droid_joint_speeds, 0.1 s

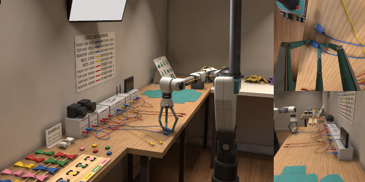R joints 76 68 -84 142 79 -89 87, 396 -239 14, -1 0 -100, 97 -24 -1, 24, tips 0 -41 199, 6 3 200, -6 3 200. Torso joints 340. Base. Camera -145 1704 717, 35 -91 -22, -93 -36 0

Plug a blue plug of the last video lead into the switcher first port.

[0.09, -0.14, 0.10, -0.47, 0.71, -0.09, -0.30, 0.87, 0.000, 0.010, 0.007, 0.000, 0.000, 0.000, 0.000, 0.000, 0.000, 0.000, 0.000, 0.000, 0.00]
